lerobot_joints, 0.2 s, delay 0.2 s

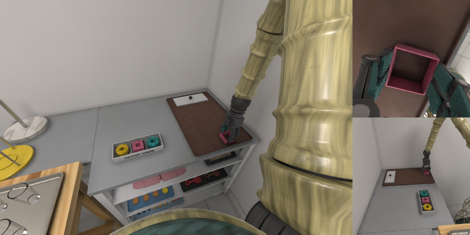R joints 147 19 -31 125 9 -19 49, 494 -530 884, -1 1 -100, -100 5 2, 64. Torso joints 622. Base. Head -24 41. Camera 128 -35 1479, 69 -31 -66, -41 -91 0
{"j1.pos": 146.9, "j2.pos": 18.9, "j3.pos": -31.1, "j4.pos": 124.5, "j5.pos": 8.9, "j6.pos": -19.3, "j7.pos": 48.5, "grip.pos": 57, "t1.pos": 622.5, "forward.pos": 0.0, "left.pos": 0.0, "turn_left.pos": 0.0, "pan.pos": -23.9, "tilt.pos": 41.0}

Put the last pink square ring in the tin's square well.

{"j1.pos": 150.5, "j2.pos": 15.4, "j3.pos": -30.9, "j4.pos": 125.6, "j5.pos": 8.4, "j6.pos": -22.9, "j7.pos": 47.9, "grip.pos": 53, "t1.pos": 622.4, "forward.pos": 0.2, "left.pos": 0.0, "turn_left.pos": 0.0, "pan.pos": -23.9, "tilt.pos": 41.0}
